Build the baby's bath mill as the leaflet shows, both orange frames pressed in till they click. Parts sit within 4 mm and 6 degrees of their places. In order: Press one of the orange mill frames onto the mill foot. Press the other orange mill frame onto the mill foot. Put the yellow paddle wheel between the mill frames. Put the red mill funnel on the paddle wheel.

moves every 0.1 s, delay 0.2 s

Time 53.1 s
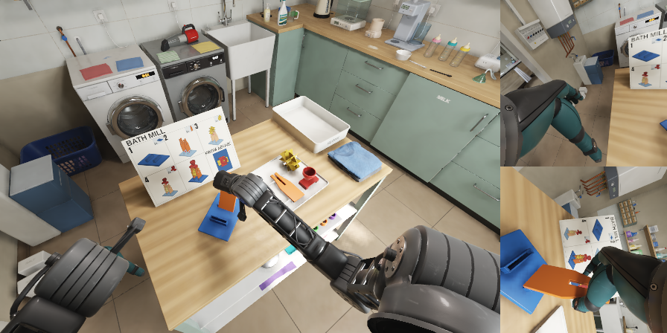C548 R485664369514582556407492536031t514514624i515576625m506544567r490542559e571651283 L432624287507599513594498465096t515512623i521394624m504394625r487393622e420585187

hold
R499500500
hold
hold
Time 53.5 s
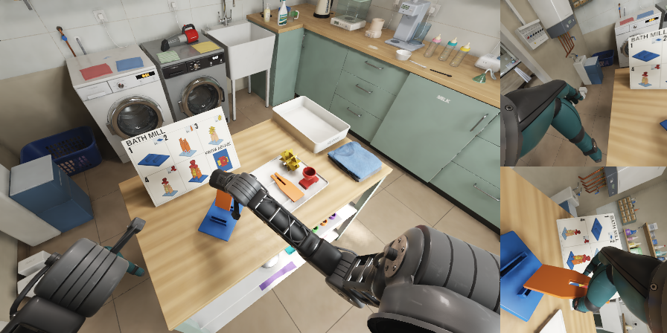C548 R483664370515582555408491538031t514514624i515576625m506544567r490542559e569651286 L432624287507599513594498465096t515512623i521394624m504394625r487393622e421585187

hold
R501501503502500500500
R503503506503501499500
R503504506503501499500
R502503506503500500500
R502503504502500500500
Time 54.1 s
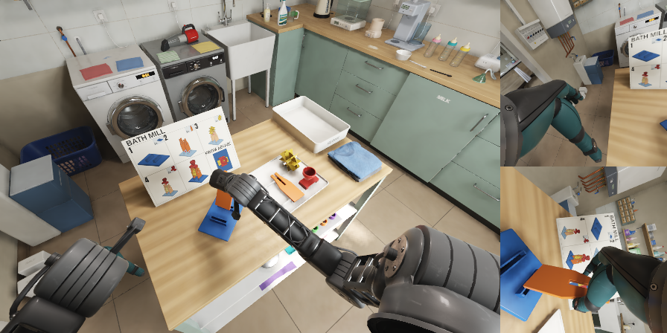C548 R483664372516581557408491538031t514514624i515576625m506544567r490542559e569651285 L432624287507599513594498465096t515512623i521394624m504394625r487393622e421585187

R502504503
R501504503
R501504504
R501503504
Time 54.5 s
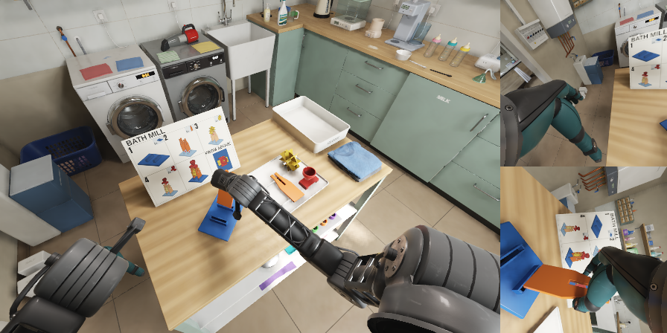C548 R484666373516579559408490538031t514514624i515576625m506544567r490542559e570651285 L432624287507599513594498465096t515512623i521394624m504394625r487393622e420585187

R502503504
R503503503
R504503503
R504502503
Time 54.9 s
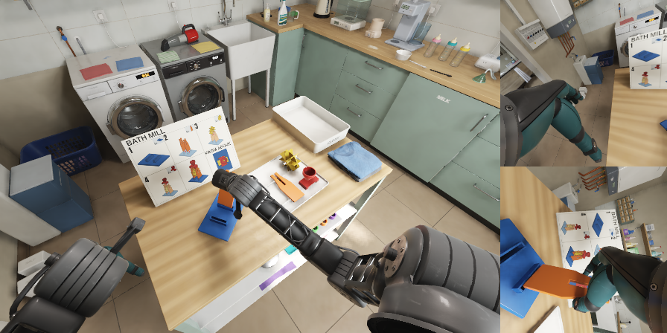C548 R485667375516579559408490538031t514514624i515576625m506544567r490542559e570650286 L432624287507599513594498465096t515512623i521394624m504394625r487393622e421585187

R504502501501500499500
R500501496505500498500
R496502489508500496500
R492503485511500493500e501501492
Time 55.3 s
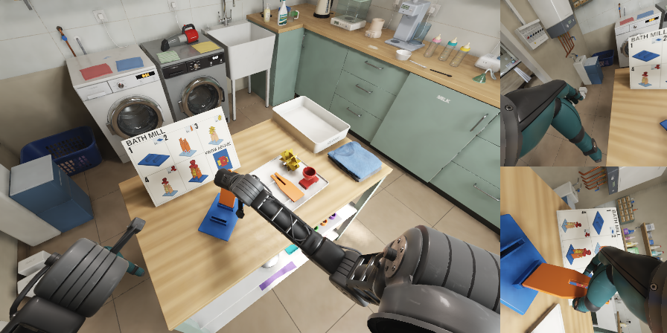C548 R486668376517579560408491538031t514514624i515576625m506544567r490542559e571650286 L432624288507599513594498465096t515512623i521394624m504394625r487393622e421585187

R489504484512499491500e502500499
R488504485512499491500e499501498
R489505486510500492500e493502494
R490503489507500494500
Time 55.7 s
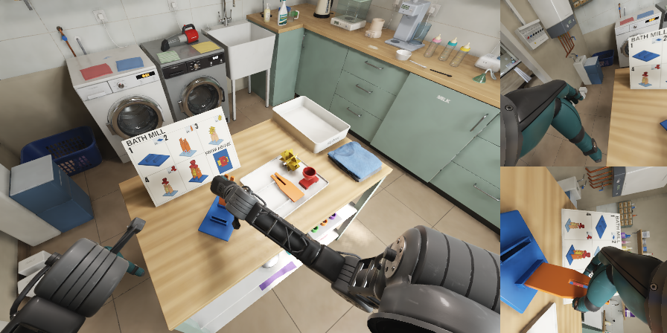C548 R484669371523567570407493536031t514514624i515576625m506544567r490542559e572651283 L432624288507599513594498465096t515512623i521394624m504394625r487393622e421585187

R493501494504500496500
R497501498502500497500
hold
hold
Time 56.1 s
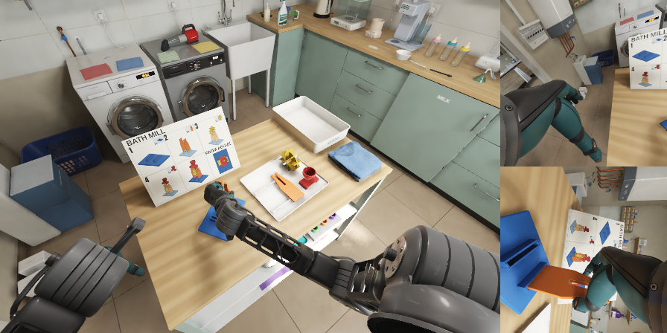C548 R480670367528557577407498536031t514514624i515576625m506544567r490542559e569652281 L432624287507599513594498465096t515512623i521394624m504394625r487393622e421585187

R500499500
R500500500501500500500t501508500i501491499
R499504500505500498500t502514499i502485498e504499504
R499508499510500497500t502521497i502479496m500501498r500500499e505499503
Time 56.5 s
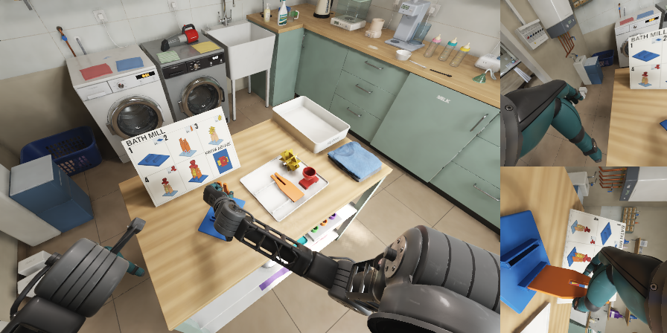C548 R480670367529556578407499536031t514514624i515576625m506544567r490542559e568652281 L432624287507599513594498465096t515512623i521394624m504394625r487393622e421585187

R500509499511500496500r500501498e504499503
R500509498509500496500t502523496i502479495m501500497r500501498e504499502
R500509499506500498500m500500498r500501498e503500502
R501511498
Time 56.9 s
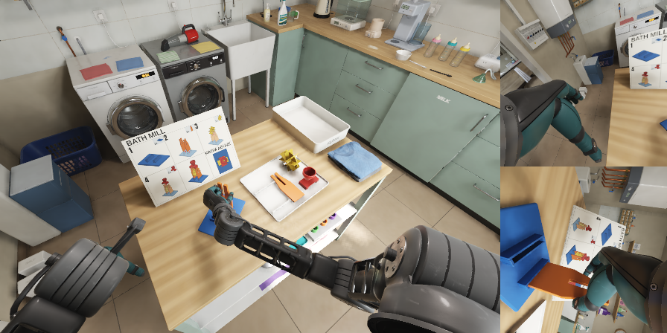C548 R479672367531544584407499536030t514515624i514574625m506545565r490543558e570651282 L432624287507599513594498465096t515512623i521394624m504394625r487393622e420585187

R502513497
R503515497
R504515497t509522496
R504513497t507523496
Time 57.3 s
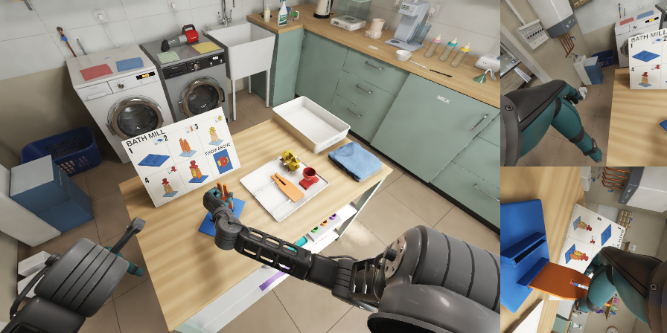C548 R479673367532540586407497536030t510515624i514575625m506545563r490543556e570651282 L432624288507599513594498465096t515512623i521394624m504394625r487393622e421585187

R505512497
hold
hold
hold
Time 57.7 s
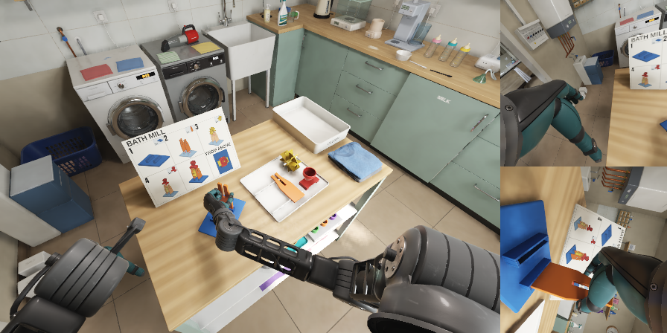C548 R480674367531540586407497535030t507515624i514576625m506545563r490543556e571651282 L432624288507599513594498465096t515512623i521394624m504394625r487393622e421585187

Rt505511499i502488498
Rt501500500i500499500
Rt500498500i500502500
Rt501496500i500502500
Rt503490501i501507500m500499503r500499502
Rt506486501i502512500m500500506r500498506
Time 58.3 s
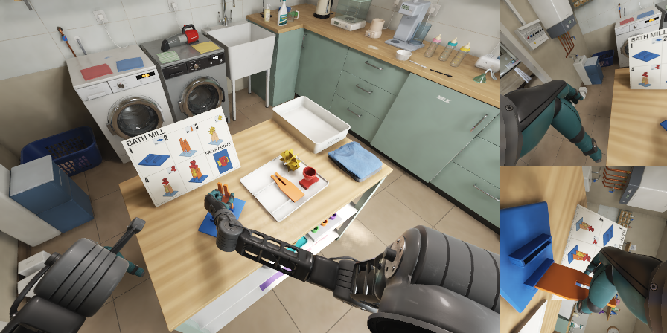C548 R480676366532540586407498535034t506514623i513581625m506545563r490543556e571651282 L432624287507599513594498465096t515512623i521394624m504394625r487393622e421585187

Rt507491501i503512500m500499507r500497507
Ri501505500m500500506r500498506
Rt503500500i500499500m500500505r500499504
Rm500500503
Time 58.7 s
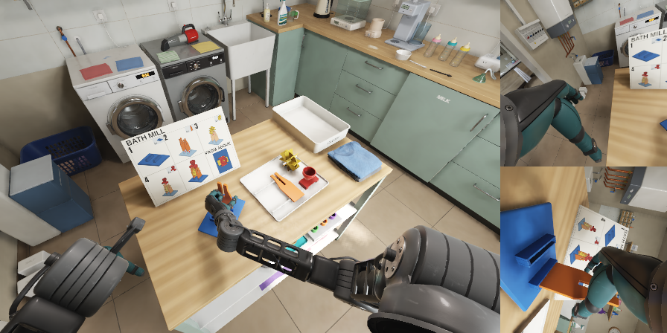C548 R481677366532541585407498536052t511501624i515593625m506544569r490541561e571651282 L432624287507599513594498465096t515512623i521394624m504394625r487393622e420585187

Ri500498500m500500502
Rr500500501
Rt501500500
R499499499
R498497497
R497493493
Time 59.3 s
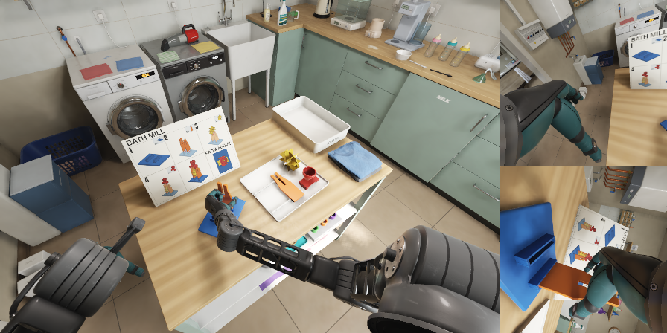C548 R481677366532541585407498536051t514501624i515592625m506544574r490540566e571651282 L432624287507599513594498465096t515512623i521394624m504394625r487393622e420585187

R496488489
R495481485
R493472483
R493461484e497499503
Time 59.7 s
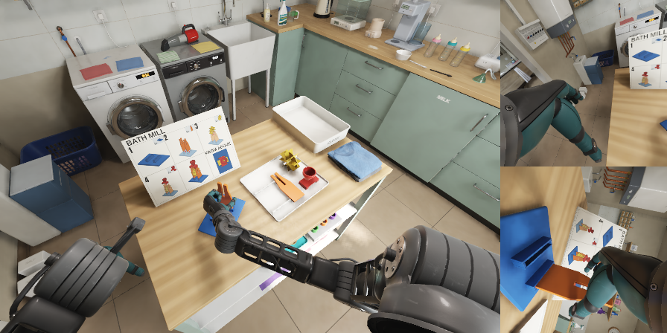C548 R479674364532541585407498536051t515501624i515592625m506544574r490540566e571651281 L432624287507599513594498465096t515512623i521394624m504394625r487393622e420585187

R495452488e495498509
R497446493e491499510
R498445495
R498444497
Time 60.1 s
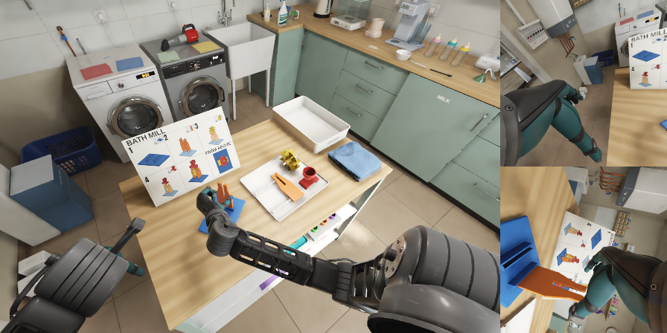C548 R477659357532541586406498535051t515501624i515592625m506544574r490540566e569651282 L432624288507599513594498465096t515512623i521394624m504394625r487393622e421585187

R499445500e481497514
R500451500e483494519
R500460501e484494517
R500471500
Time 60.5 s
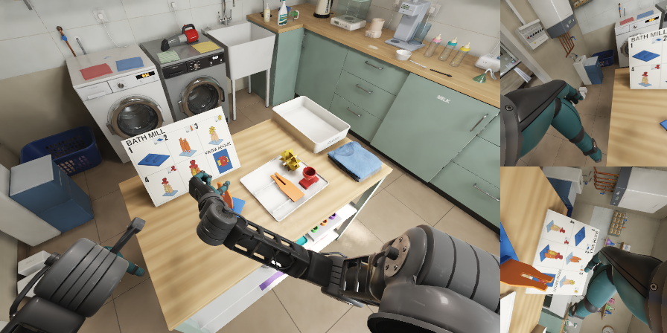C548 R476636356532541585406498535051t515501624i515592625m506544574r490540566e563651286 L432624287507599513594498465096t515512623i521394624m504394625r487393622e420585187

R500481500
R500489500
hold
hold
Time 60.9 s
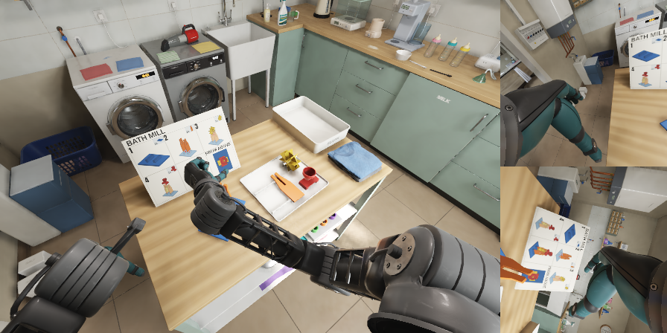C548 R476623356532541585407498535051t515501624i515592625m506544574r490540566e557649291 L432624287507599513594498465096t515512623i521394624m504394625r487393622e421585187

hold
R500501500
R503503503499500498500
R508507507498500496500
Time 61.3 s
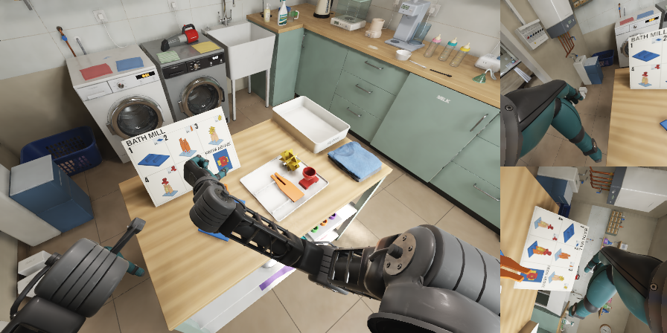C548 R476622356532541585407499536051t515501624i515592625m506544574r490540566e557649291 L432624287507599513594498465096t515512623i521394624m504394625r487393622e421585187

R515511512498500493500
R522514517497500490500e518497512
R528517521495499487500e522495516
R535517525494499485500e526493517
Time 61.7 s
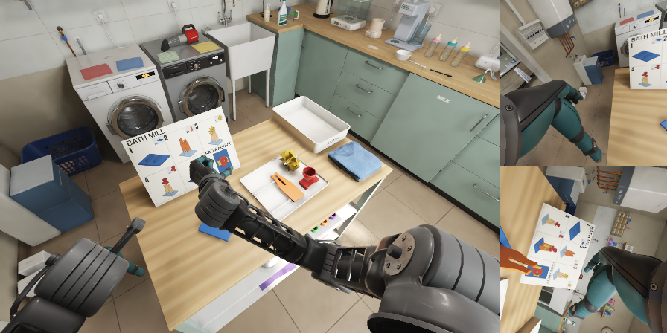C548 R481625359535541584407506536051t515501624i515592625m506544574r490540566e559649292 L432624287507599513594498465096t515512623i521394624m504394625r487393622e421585187

R541517526493499483500e530491517
R546515528492498481500e533487520
R550510529491497480500e535484522
R553505529491495480500e537480523
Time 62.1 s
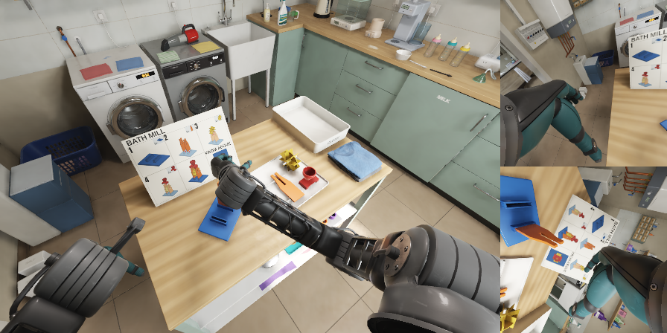C548 R496632369543539581410530532051t515501624i515592625m506544574r490540566e570646299 L432624287507599513594498465096t515512623i521394624m504394625r487393622e421585187

R553498527491494479500e538475524
R553490525490492479500e537470525
R549482522489490479500e535466525
R543482518487488482500e531466522
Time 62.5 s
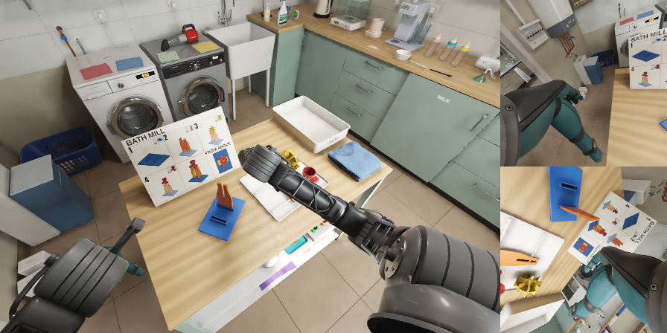C548 R518633381548536580422559520051t515501624i515592625m506544574r490540566e586638308 L432624287507599513594498465096t515512623i521394624m504394625r487393622e420585187

R533492517484489488500e523471516
R526507517480492496500e515481510
R521514516477493503500e510488505
R519514513477493508500e509491503
